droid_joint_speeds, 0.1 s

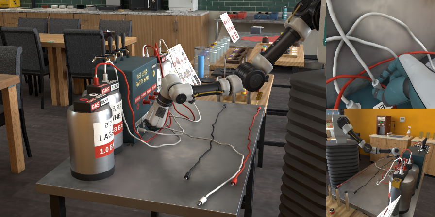R joints 39 11 50 -11 -67 -75, 577 -448 48, 4 -83 -56, 45 52 -73, 4, tips 16 34 125, 16 60 125, 7 46 62, -11 43 56, -22 42 51. Torso joints 360. Base. Camera 1260 1036 630, -42 -85 -30, -90 45 0

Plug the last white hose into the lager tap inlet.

[0.12, 0.01, -0.22, -0.01, 0.10, 0.02, 1.00, 0.000, 0.000, 0.000, 0.000, 0.000, 0.000, 0.000, 0.000, 0.000, 0.000, 0.000, 0.000, 0.000, 0.000, 0.000, 0.000, 0.000, 0.000, 0.00]
